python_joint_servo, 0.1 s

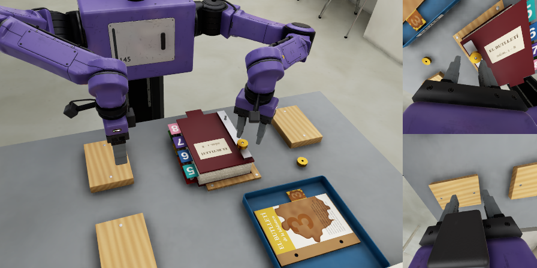R joints 132 36 54 107 -33 -89 -8, 470 -142 106, 0 0 -100, 100 0 0, 58. L joints 91 45 103 97 -40 -130 -123, 516 193 113, 0 0 -100, -68 -73 0, 43. Torso joints 617. Base. Camera 1090 -183 726, -68 28 -68, 33 94 6
right.servo_j([2.312, 0.631, 0.946, 1.862, -0.576, -1.558, -0.139])
right.gripper.move(0.058)
left.servo_j([1.583, 0.792, 1.802, 1.699, -0.706, -2.274, -2.155])
left.gripper.move(0.043)
torso.move(0.617)
base.move(0.000, 0.000, 0.000)

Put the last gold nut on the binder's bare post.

right.servo_j([2.311, 0.632, 0.946, 1.863, -0.578, -1.557, -0.139])
left.servo_j([1.654, 0.861, 1.690, 1.673, -0.735, -2.174, -1.743])
